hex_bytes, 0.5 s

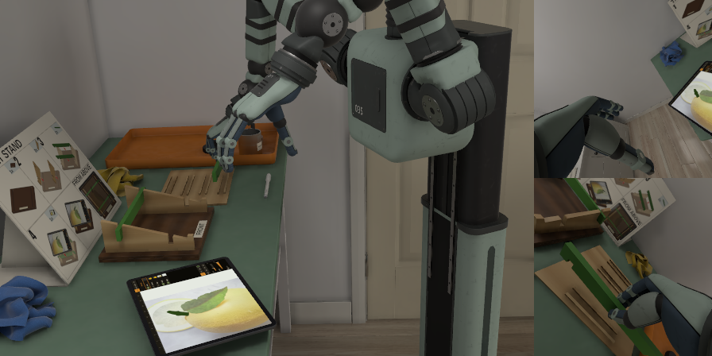R -164 604 1688, 0 100 -1, -100 0 2, 6, tips 13 28 105, 17 47 106, 3 47 105, -11 45 103. L -31 309 865, 0 100 0, 94 0 34, 81, tips 13 10 103, 18 -89 104, 3 -89 105, -11 -90 102. Base. Camera 688, -2 37 93, 100 6 0

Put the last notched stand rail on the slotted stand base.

ADC8BB7798078037E4FFF8008008008008008008008008008008008007FC800801800800800000800800800800800800800800800800800800800800800
